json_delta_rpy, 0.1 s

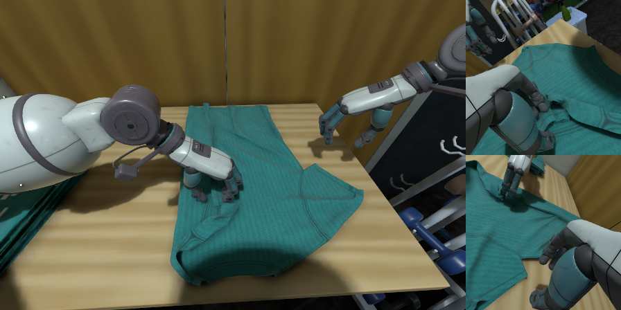R 630 -316 116, 5 0 -100, 35 94 1, 50, tips 21 23 153, 30 93 155, 6 93 154. L 527 28 38, 0 -1 -100, -3 100 -1, 37, tips 21 -29 153, 30 -87 155, 6 -87 154. Base. Head -3 44. Camera 260 -4 432, 72 -4 -70, -5 -100 0

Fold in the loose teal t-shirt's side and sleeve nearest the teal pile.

{"left": {"position": {"x": -0.4, "y": 0.0, "z": -1.5}}}
